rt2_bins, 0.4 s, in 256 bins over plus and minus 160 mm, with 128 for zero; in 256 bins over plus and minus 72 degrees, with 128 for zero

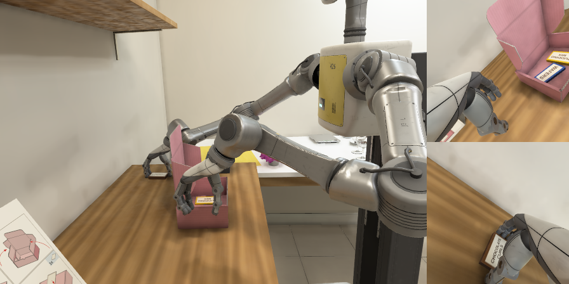R 776 -293 16, 0 0 -100, 99 -17 0, 89, tips 10 -2 134, 25 104 136, 7 103 135, -11 101 131. L 559 297 134, -1 1 -100, -94 35 1, 54, tips 13 -16 134, 25 -86 136, 6 -86 136, -11 -86 131. Base. Camera 526 1009 489, -1 -97 -25, -100 2 -5

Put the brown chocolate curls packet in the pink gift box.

0 128 128 128 128 128 128 66 129 132 128 128 123 128 128 122 128 128 124 128 128 128 128 128 128 128 122 128 128 128 128 128 128 128 128 128 128 128 128 128 128 128
